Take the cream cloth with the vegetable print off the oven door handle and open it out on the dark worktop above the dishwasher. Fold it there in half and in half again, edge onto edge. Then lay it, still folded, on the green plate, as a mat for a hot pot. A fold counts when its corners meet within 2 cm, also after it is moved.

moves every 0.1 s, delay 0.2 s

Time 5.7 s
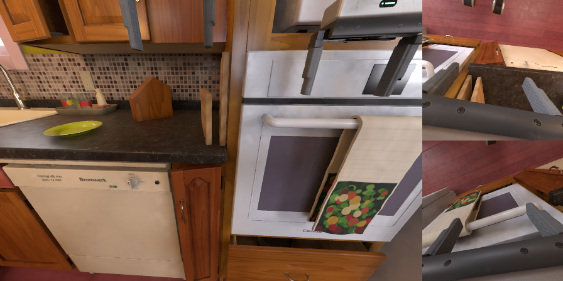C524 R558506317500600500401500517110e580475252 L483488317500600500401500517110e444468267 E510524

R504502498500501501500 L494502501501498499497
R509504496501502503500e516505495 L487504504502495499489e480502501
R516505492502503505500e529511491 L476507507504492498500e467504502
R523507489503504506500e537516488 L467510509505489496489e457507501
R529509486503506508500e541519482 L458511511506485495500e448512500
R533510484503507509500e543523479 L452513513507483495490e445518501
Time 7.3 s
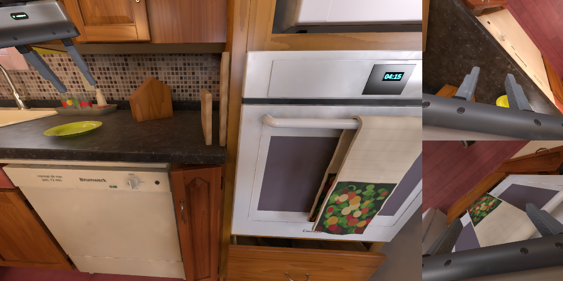C524 R600519297464591522419458541110e624510223 L421505334509593536418527451035e385502266 E510524

R536510484503507510500 L448513514507482495500e485528495
R536510484504507510500 L447513514507482495489e487530497
R536509484504507509500 L447514514508482495500
R535509484504507509500 L448514513508483495494
R533509485503507508500 L450515513507484496500
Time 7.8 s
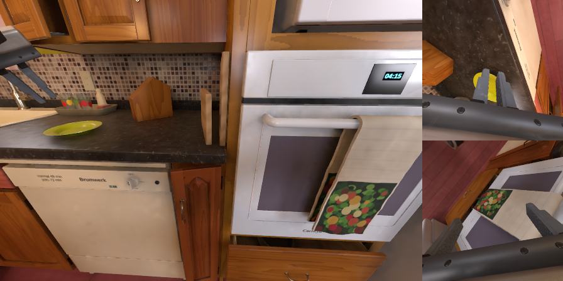C524 R620524288451581533435441547110e628525216 L392513341503586551441543431013e377517262 E510524

R530508487502506507500 L453517513506485496495
R523505490502505506500 L461521512505488497500
R516504493502503504500 L468526510504492498500
R509502497501502502500 L475531509502496500500
R503501499 L481534509
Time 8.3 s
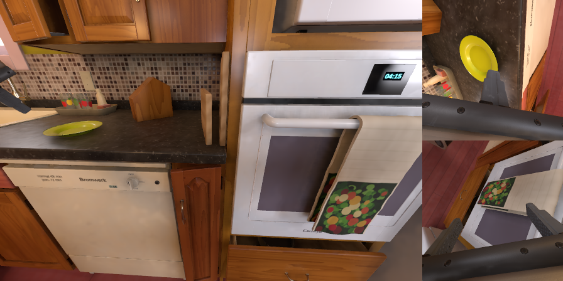C524 R636527281445571543449430550110e628531213 L368522348494580560464555424000e374526260 E510524

L486531508
L488526506
L492519504
L495513503
L497506502
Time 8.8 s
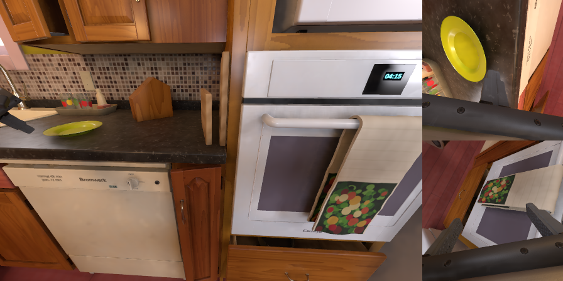C524 R637528280445571544450429551110e628531213 L359538352493579561466555424000e373532257 E510524

L499502500
hold
hold
hold
L500502500
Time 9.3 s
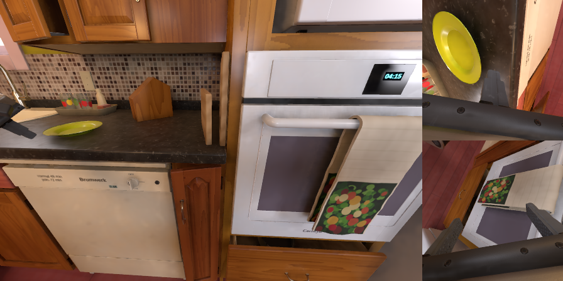C524 R637528280445571544450429551110e628531213 L358541352493579561466556424000e373533257 E510524

L500504500
L500506500
L500506500
L500506500
L500506500
L500506500
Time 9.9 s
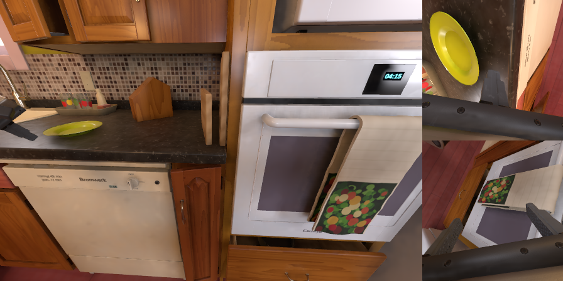C524 R637528280445571544450429551110e628531213 L358543352493579561466556424000e372534256 E510524

L500506500
L500506500
L500505500
L500505500
L500506500
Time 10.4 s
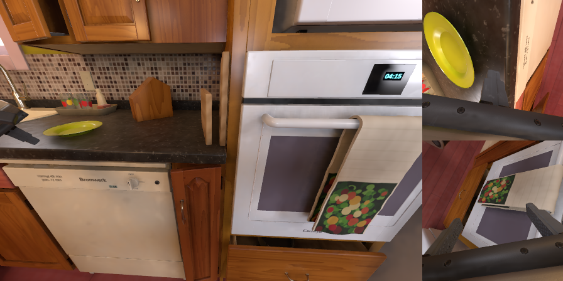C524 R637528280445571544450430551110e628531213 L358546352493579561466555424000e372536255 E510524

L500506500
L500506500
L500500500
hold
hold
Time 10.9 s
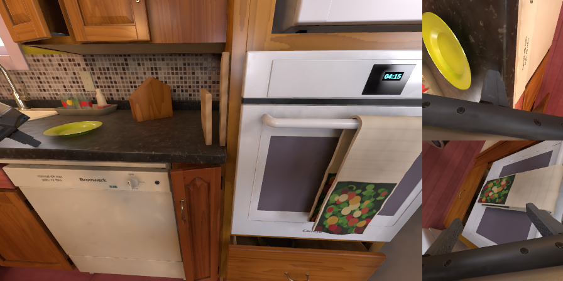C524 R637528281445571544450429551110e628531213 L358548353493578562466556425000e372536255 E510524

hold
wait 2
L501498502
L501496505
L502496509
L502497513
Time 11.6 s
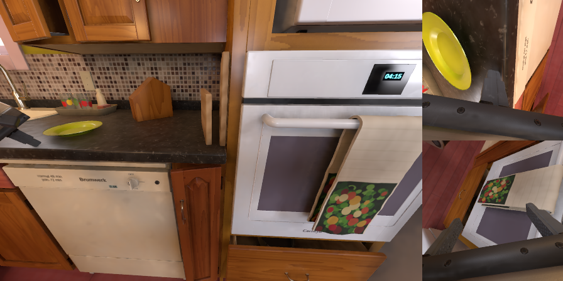C524 R637528280445571544450429551110e628531213 L358547353493579561466556424000e372535256 E510524

L503498515
L503499515
L503499517
L504500520
L506500522
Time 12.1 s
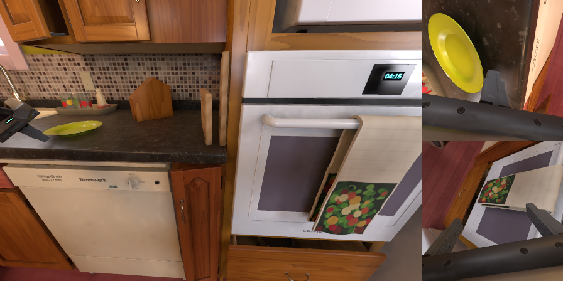C524 R637528280445571544450429551110e628531213 L359546360493579561466555424000e374529262 E510524

L506500524
L506500524
L506500524
L506500524
L506500524
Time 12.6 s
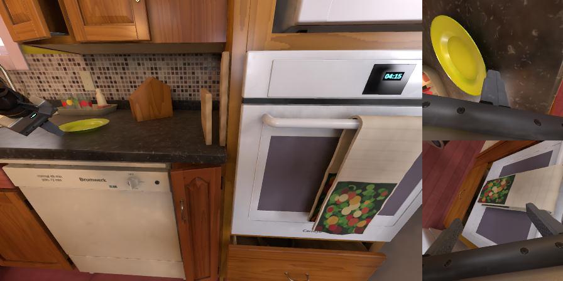C524 R637528280445571544450429551110e628531213 L362546372493579561466555424000e380523272 E510524

L505500524
L505500524
L505501523
L505500520
L503500513
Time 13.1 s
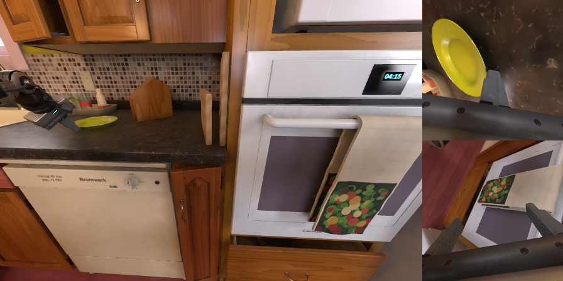C524 R637528280445571544450429551110e628531213 L365546385493579561466555424000e390519286 E510524

L502501507
hold
L500501501
hold
hold
